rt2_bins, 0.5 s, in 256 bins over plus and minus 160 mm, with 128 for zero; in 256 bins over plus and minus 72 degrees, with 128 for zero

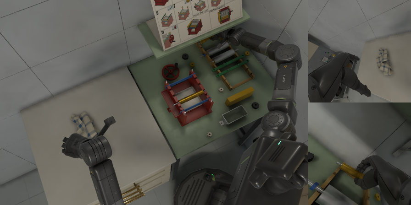R 436 -752 65, 30 -16 -94, 83 -44 34, 17, tips 15 30 124, 23 62 125, 6 62 125, -10 43 56, -22 42 51. L 596 152 387, 0 0 -100, -100 0 0, 96, tips 15 12 123, 21 -106 124, 4 -106 125, -13 -107 122, -28 -104 102. Base. Camera 236 255 1329, 21 -36 -91, -89 -45 -3

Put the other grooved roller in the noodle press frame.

0 116 176 138 128 132 155 249 128 126 129 128 129 128 128 129 129 128 128 128 128 128 128 128 128 128 128 128 128 0 128 128 128 128 128 128 128 128 128 128 128 128 128 128 128 128 128 128
